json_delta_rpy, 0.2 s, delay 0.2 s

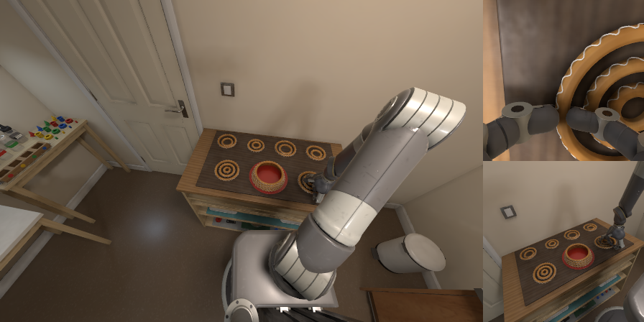R 429 -261 29, 5 -1 -100, 99 -16 5, 6, tips 0 -16 158, 30 102 172, 0 13 161, -30 102 172. Base. Camera 14 157 872, 61 0 -79, 0 -100 0

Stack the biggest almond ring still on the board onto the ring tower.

{"arm": {"position": {"x": 1.9, "y": -1.0, "z": 4.9}, "grip": 0.00}}
